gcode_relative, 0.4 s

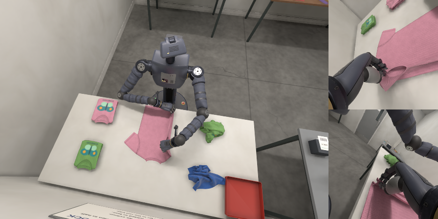R 302 72 44, 0 41 -91, 0 91 41, 1, tips 16 40 123, 21 56 125, 4 56 125, -12 51 122, -28 53 109. L 648 76 119, 2 9 -100, -22 97 8, 0, tips 15 -51 119, 24 -57 126, 4 -56 125, -12 -50 122, -28 -52 109. Base. Camera 881 98 1298, -41 -7 -91, -18 98 1

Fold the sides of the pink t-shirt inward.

T1 G91 G1 X0.2 Y-8.9 Z-5.5 A1.7 B0.0 C0.0 S0.0
T2 G91 G1 X0.8 Y-47.7 Z-29.6 A3.9 B-0.9 C1.6 S0.0
